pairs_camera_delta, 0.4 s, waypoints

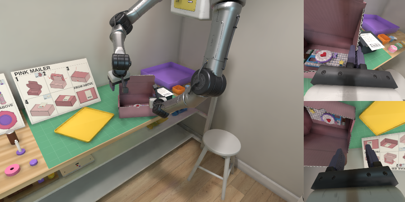R -176 -84 965, -21 52 83, -83 35 -43, 56. L 20 -22 1116, -17 -39 91, 99 -7 16, 2. Base. Camera 664, 3 -86 -51

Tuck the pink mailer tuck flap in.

R: position x=+9 y=-36 z=-20 rotation rx=-4.3 ry=-9.0 rz=-13.1 | L: position x=+0 y=+0 z=+0 rotation rx=-0.1 ry=+0.0 rz=-0.1 grip=-2 | base forward=+0 left=+0 turn_left=+0.0
